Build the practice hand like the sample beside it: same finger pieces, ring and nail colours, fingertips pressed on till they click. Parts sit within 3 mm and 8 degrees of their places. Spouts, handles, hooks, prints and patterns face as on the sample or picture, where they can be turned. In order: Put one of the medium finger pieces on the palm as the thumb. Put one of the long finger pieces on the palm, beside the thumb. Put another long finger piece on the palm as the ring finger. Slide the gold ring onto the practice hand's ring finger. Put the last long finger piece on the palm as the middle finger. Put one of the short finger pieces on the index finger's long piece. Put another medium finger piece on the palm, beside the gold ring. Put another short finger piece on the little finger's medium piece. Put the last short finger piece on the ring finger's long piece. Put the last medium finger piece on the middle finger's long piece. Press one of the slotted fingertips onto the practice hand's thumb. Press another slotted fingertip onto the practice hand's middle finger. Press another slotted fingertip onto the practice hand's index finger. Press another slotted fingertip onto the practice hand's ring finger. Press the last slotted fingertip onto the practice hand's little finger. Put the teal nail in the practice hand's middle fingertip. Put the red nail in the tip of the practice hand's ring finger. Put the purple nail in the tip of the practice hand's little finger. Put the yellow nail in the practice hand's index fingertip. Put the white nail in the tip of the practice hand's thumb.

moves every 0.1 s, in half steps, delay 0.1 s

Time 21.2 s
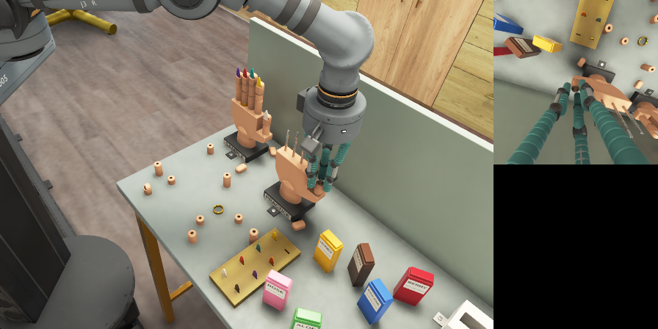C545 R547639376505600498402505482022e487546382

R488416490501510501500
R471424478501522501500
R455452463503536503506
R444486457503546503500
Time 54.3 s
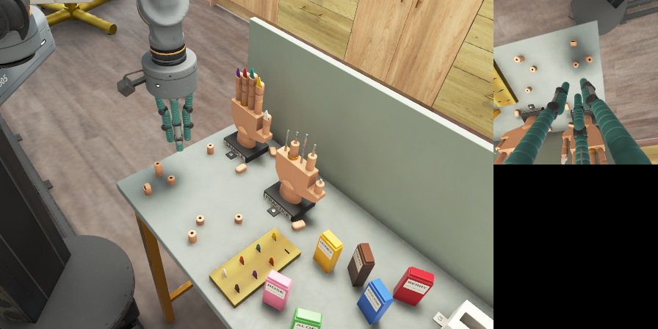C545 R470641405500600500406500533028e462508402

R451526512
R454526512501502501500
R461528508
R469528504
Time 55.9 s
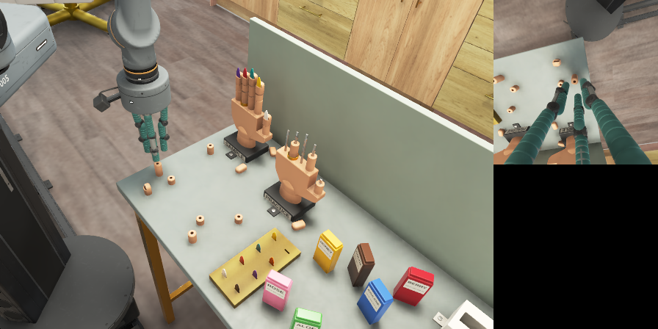C545 R457653409500600500406500534028e456520409

R501510499
R504524502
R503530500
R501530499
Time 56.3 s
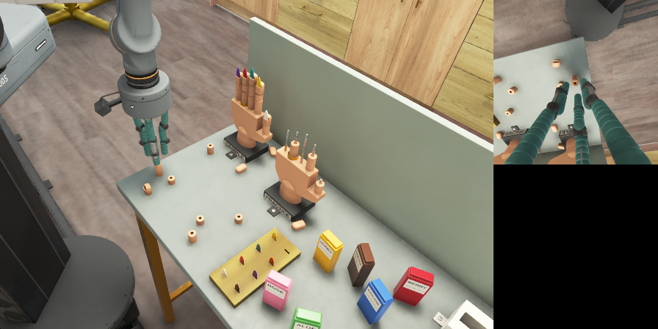C545 R457656409499600500406499534028e457522409

R499526499
R500520500
R500512500
Re486502494
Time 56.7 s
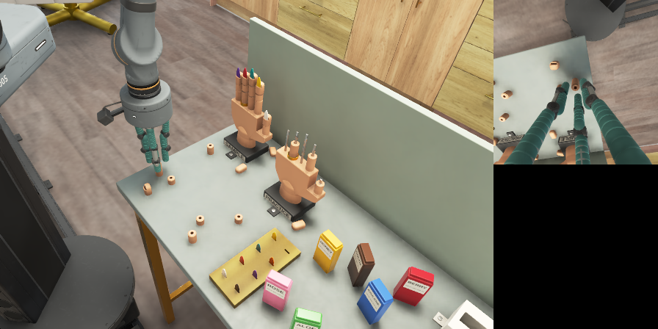C545 R457661409499600500406499534028e460528410

hold
R500498500500498500484
hold
hold
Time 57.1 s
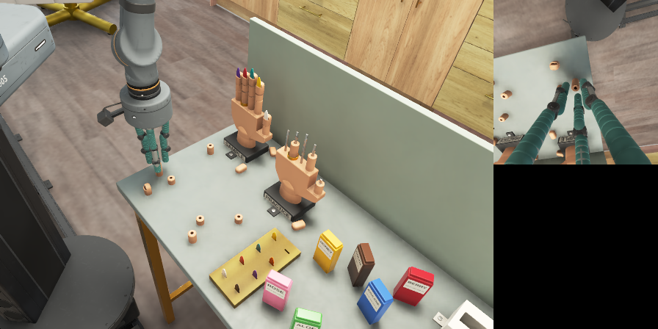C545 R457661409500600500406500533025e459528410

hold
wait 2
R500500500500500500494
hold
hold
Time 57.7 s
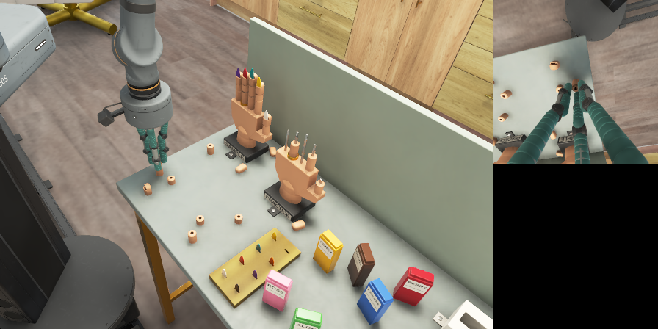C545 R457661409500600500406499533016e459528410

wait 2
R500486500
R503470500
R520458495
R542452489
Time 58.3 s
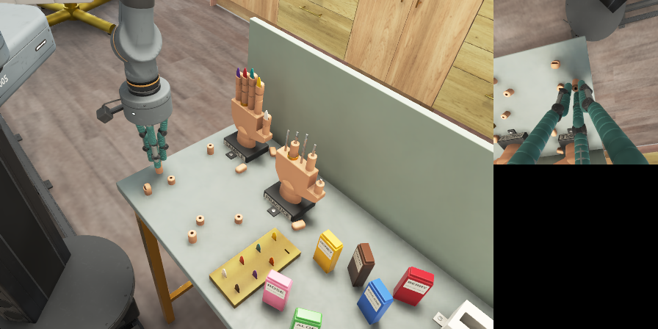C545 R457658409500600500406500533016e458525409

R563446483
R577442481
R586440481
R589440478
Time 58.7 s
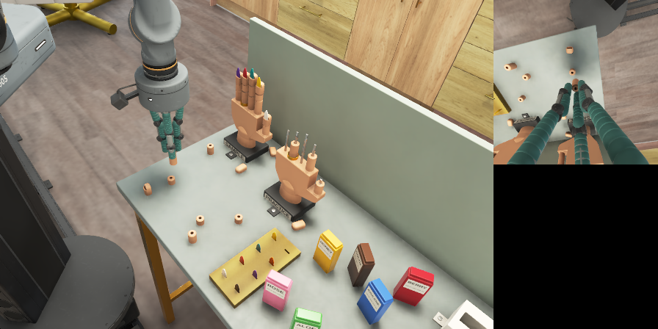C545 R469646405499600500405499533016e459515400

R587442477
R589444478
R589446478
R589444478
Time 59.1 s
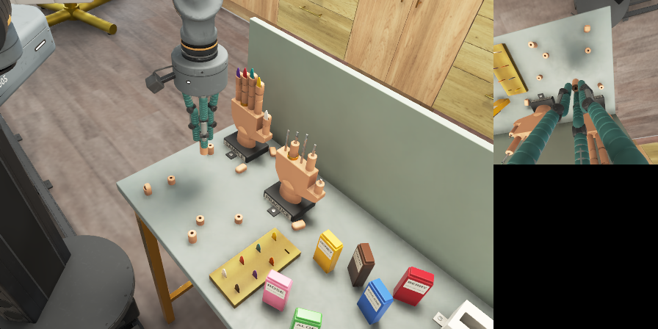C545 R488633400499600500406499533016e459509391

R587444477
R587444480
R587446480
R587446480
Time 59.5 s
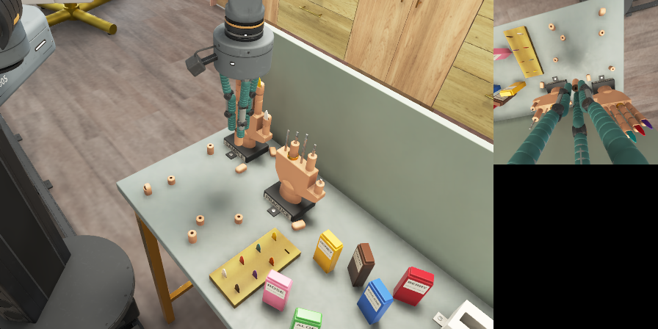C545 R507621395499600500406499533016e463509387

R587446480
R584448479
R573458482
R561470487
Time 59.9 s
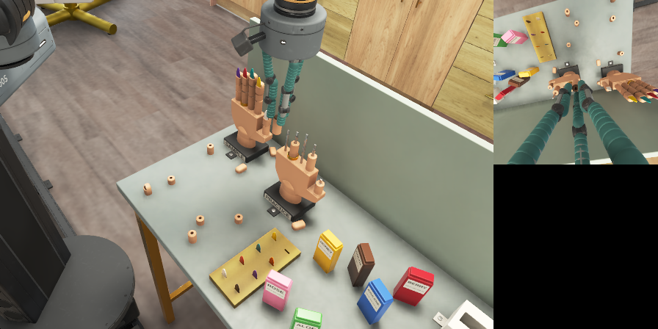C545 R526608390499600500406499533016e471515387

R550482489
R539490492
R524504497
R510514499
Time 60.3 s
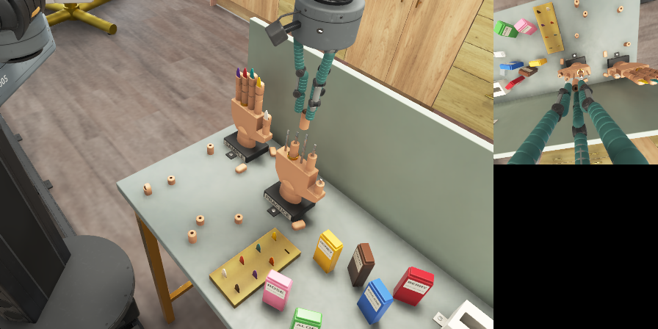C545 R536603387499600499406499534016e478524387

hold
hold
hold
R501502501
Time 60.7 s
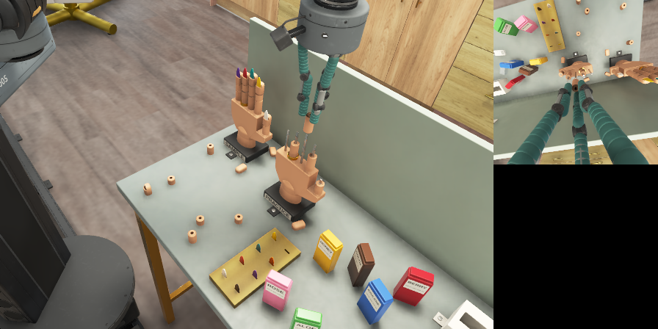C545 R538605387500600499406500534016e479525387

hold
R500500500
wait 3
R500502500
R500506500
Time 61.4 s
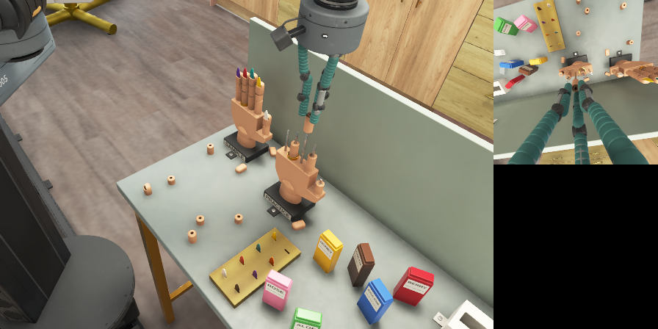C545 R538605387500600499406500534016e479525387

R499510499
R499512499
R500510500
R500510500
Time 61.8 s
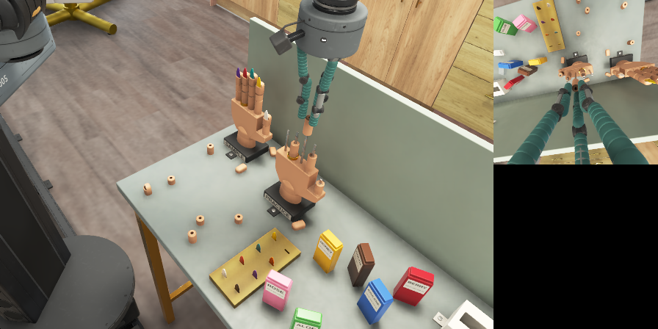C545 R538607387500600499406500533016e479526387

R500510500
R500510500
R500510500
R500510500
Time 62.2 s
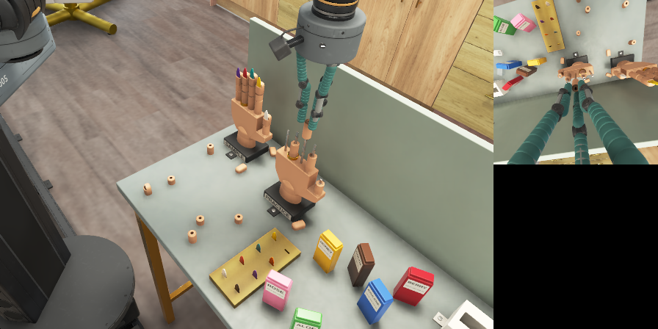C545 R538609387500600499406500534016e480526387

R500506500
R500502500499500499500
hold
hold
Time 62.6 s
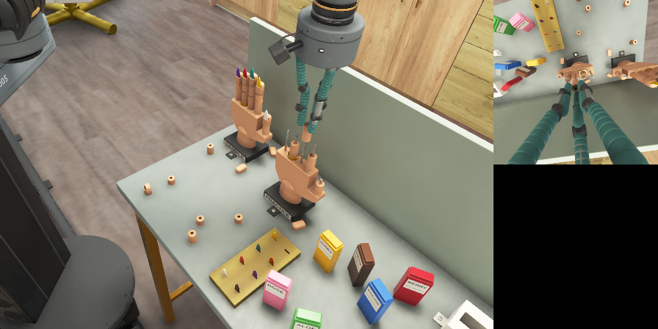C545 R538611387500600499406500534016e480526387

hold
R500512500
R500526500
R500536500
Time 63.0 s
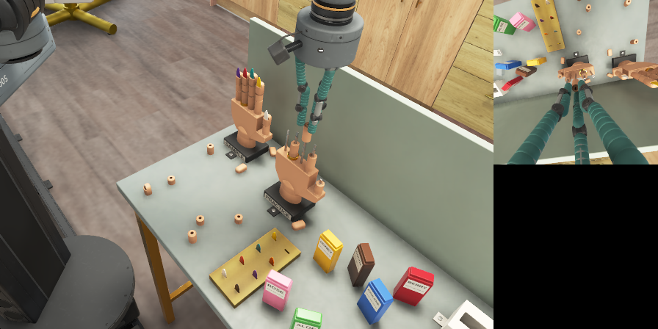C545 R538612387500600499406501534016e480526387

R500540500
R500542500
R500540500
R500532500
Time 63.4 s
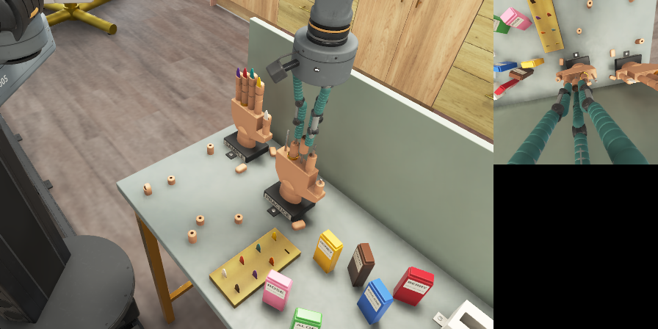C545 R538620387500600499406501533016e481529387

R500520500500500500510
R500510500500500500505
hold
hold
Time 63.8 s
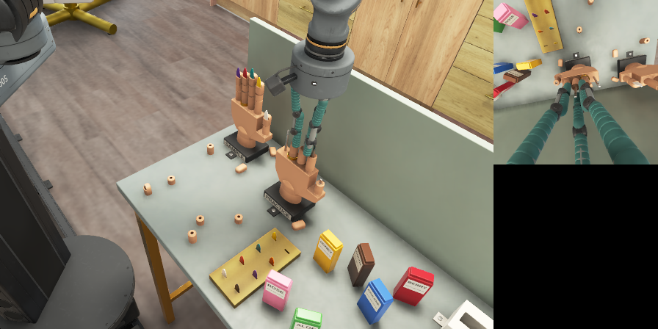C545 R538625387500600499406500534022e482532387

hold
hold
R500484500
R500464500
